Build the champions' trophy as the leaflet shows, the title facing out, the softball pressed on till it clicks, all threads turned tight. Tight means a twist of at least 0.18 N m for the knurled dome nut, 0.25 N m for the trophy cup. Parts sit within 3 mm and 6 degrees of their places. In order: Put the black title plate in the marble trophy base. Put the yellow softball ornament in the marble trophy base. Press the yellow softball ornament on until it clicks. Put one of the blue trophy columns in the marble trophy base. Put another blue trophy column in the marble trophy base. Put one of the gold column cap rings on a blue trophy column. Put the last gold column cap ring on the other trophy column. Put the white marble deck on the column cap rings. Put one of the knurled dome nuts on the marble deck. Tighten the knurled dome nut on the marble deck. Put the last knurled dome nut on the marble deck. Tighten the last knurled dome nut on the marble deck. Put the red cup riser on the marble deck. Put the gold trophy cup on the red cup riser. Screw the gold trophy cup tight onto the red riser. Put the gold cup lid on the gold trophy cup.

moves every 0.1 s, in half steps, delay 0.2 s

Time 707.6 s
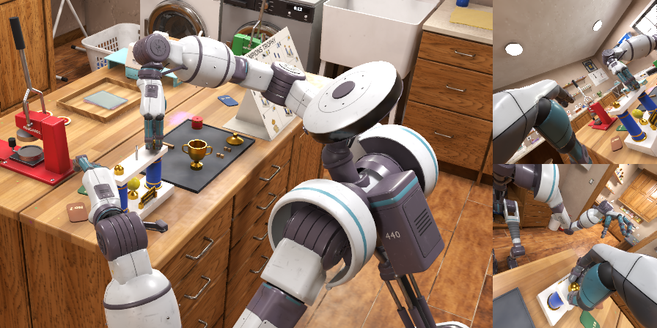C530 R454724657500600500504500400019t521538654i534577654m509577654e545704726 L429713568463566565533575443119t521514652i530370654m506370654e495795477

Rt503525491i498490496m499489495
R502500500500508500500t503525491i498490496m499489495
R502498498500546500500t503527490i498489496m499487495
R502498498500588500500t503525491m500488496e574474546
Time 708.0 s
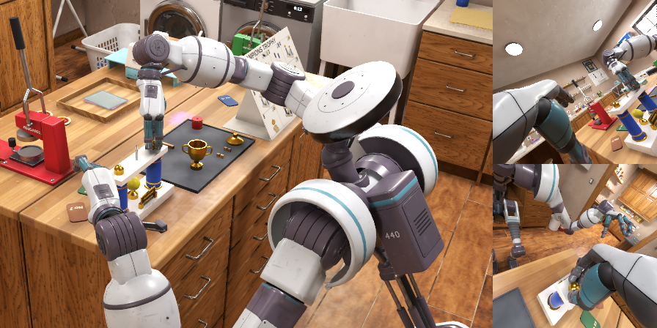C530 R454725658500600500502500400014t521541652i533574653m508576653e545704726 L429713568463566565533575443119t521514652i530370654m506370654e495795477

R502498498500602502500t502523492i498491497m500490496
R502498498499596504500t502526490i498489496m500488495e577454537
R502498498497590504500t503529488i498487495m499486493
R502496498498586502500t503531487e555436513
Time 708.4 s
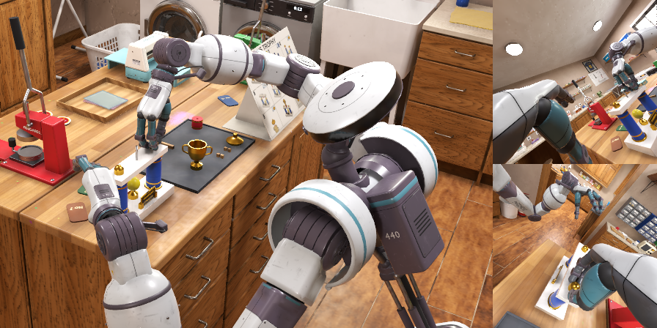C530 R454725657501600501441502420014t521541653i534574654m509575654e560697735 L429713568463566565533575443119t521514652i530370654m506370654e495796477

R500496498498582502500
R500496498500582502500t503530488i497487495
R500494498502582502500
R500496498502582502500e485460479
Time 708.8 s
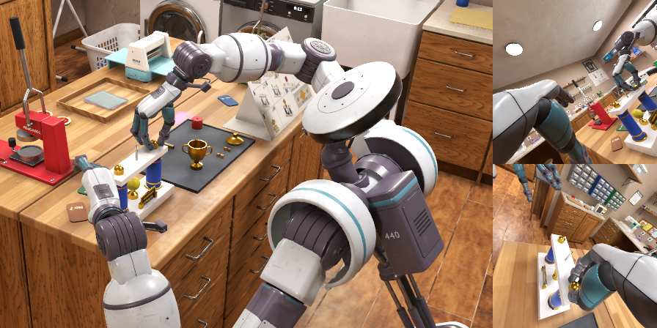C530 R454725657501600499405501468013t521542652i534574653m508576654e569685736 L429713568463566565533575443119t521514652i530370654m506370654e495796477

R498496498502588502500e456504481
R498494500500596500500e434504467
R498494500500604500500
R498494498502610500500
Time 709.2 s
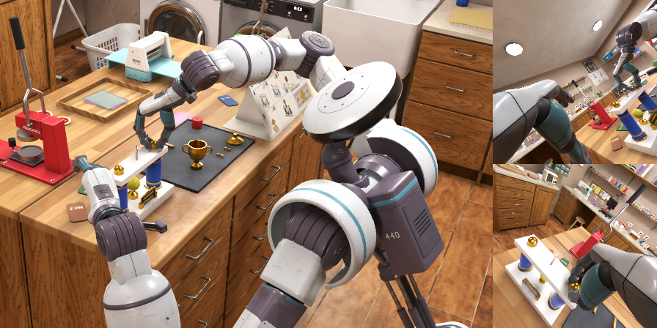C530 R454725657500600498405501531013t521542652i534574653m508576654e561682731 L429713568463566565533575443119t521514652i530370654m506370654e495795477

R498494498504614499500e414446417
R498496500502616498500e422426405
R498494500502616498500e436402391
R500494500502616498500t503528489m500486494e442420394
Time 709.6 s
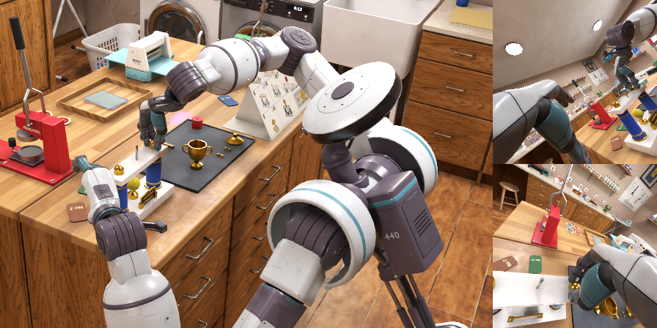C530 R454725657500600498458502591013t521542652i534574653m508576653e546671716 L429713568463566565533575443119t521514652i530370654m506370654e494795477

R500494500502586498500t501514496i499494498m500493497e458452422
R502494500502540498500t500499500i500499500m500499500
R502492500502510498500i500501500m500500499
R502490500m500500499
